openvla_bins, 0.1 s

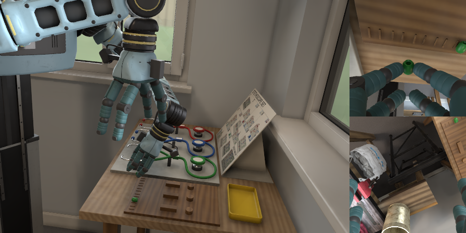R -76 9 551, -10 95 31, 54 -21 81, 112, tips 19 -66 131, 19 66 131, -19 66 131, -19 -66 131. L -127 168 929, -54 81 23, 6 32 -95, 10, tips 18 13 131, 19 -12 130, -19 -10 129, -19 9 129. Base. Camera 522, 9 -95 -31

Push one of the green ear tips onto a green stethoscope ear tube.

128 128 128 128 128 128 255 128 128 128 128 128 128 128 128 128 128 128 128 125 123 135 130 114 124 0 128 128 128 128 128 128 128 128 128 128 128 128 128 128 128
